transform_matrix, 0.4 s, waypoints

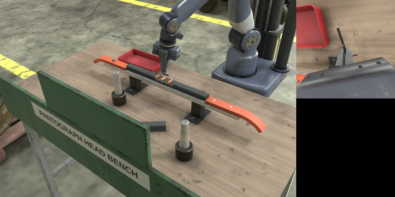R 390 -211 65, 3 -13 -99, -25 96 -13, 6. Base. Camera 1292 498 744, -60 -54 -59, -64 76 -5
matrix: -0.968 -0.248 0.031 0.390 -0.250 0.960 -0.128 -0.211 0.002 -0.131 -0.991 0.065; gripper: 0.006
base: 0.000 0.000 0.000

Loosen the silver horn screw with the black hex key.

matrix: -0.699 -0.648 0.303 0.434 -0.715 0.633 -0.296 -0.286 0.000 -0.423 -0.906 0.113; gripper: 0.000
